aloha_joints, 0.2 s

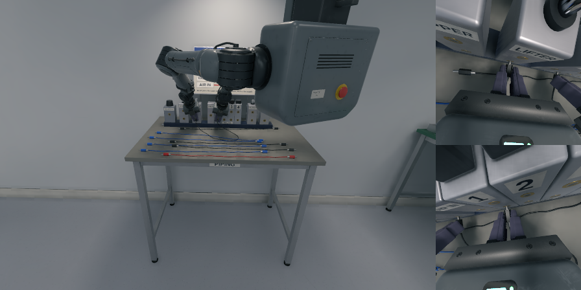R joints 93 -7 -124 62 -53 -13 11, 651 31 71, 53 -4 -85, -40 -89 -21, 13. L joints 93 25 -126 64 -27 15 -58, 708 164 74, 38 -36 -85, -38 -90 21, 13. Torso joints 614. Base. Camera -523 539 504, 82 -36 -44, -39 -92 2
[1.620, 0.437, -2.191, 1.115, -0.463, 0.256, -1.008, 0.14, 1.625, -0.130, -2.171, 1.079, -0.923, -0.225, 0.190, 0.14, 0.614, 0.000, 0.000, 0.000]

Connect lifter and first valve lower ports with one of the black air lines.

[1.618, 0.434, -2.190, 1.109, -0.460, 0.255, -1.008, 0.00, 1.625, -0.130, -2.173, 1.075, -0.920, -0.224, 0.187, 0.00, 0.614, 0.000, 0.000, 0.000]
